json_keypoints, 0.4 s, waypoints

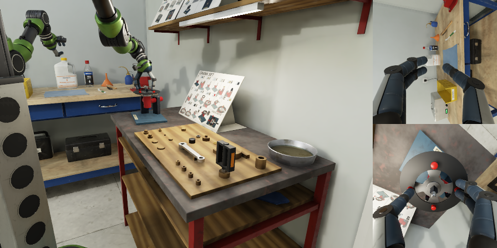R 663 -89 1033, 2 0 -100, 16 99 1, 82, tips 0 -50 146, 12 48 147, -12 48 146. L 608 414 1242, 90 33 -30, -29 -10 -95, 30, tips 0 24 145, 12 -23 146, -12 -23 146. Base. Camera -504 -705 1223, 91 29 -30, 31 -95 1
{"right": {"points": [660.0, -89.6, 1152.5, 654.6, -139.3, 1032.2, 670.5, -38.9, 1032.9], "thumb": [0.0, -50.5, 145.7], "index": [11.5, 48.4, 146.7], "middle": [-11.5, 48.1, 145.9]}, "left": {"points": [500.4, 375.2, 1278.0, 600.8, 411.7, 1218.0, 615.0, 416.8, 1265.4], "thumb": [0.0, 24.0, 145.5], "index": [11.5, -22.9, 146.1], "middle": [-11.5, -22.9, 146.1]}, "base": [0.0, 0.0, 0.000]}

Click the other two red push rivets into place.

{"right": {"points": [662.5, -91.3, 1155.4, 655.7, -138.9, 1034.7, 670.2, -40.4, 1036.1], "thumb": [0.0, -46.6, 146.7], "index": [11.5, 48.2, 147.3], "middle": [-11.5, 49.5, 148.0]}, "left": {"points": [503.2, 374.5, 1277.5, 603.4, 411.1, 1217.1, 617.8, 416.1, 1264.9], "thumb": [0.0, 23.6, 145.4], "index": [11.5, -23.2, 146.2], "middle": [-11.5, -23.2, 146.2]}, "base": [-0.2, -0.4, 0.000]}
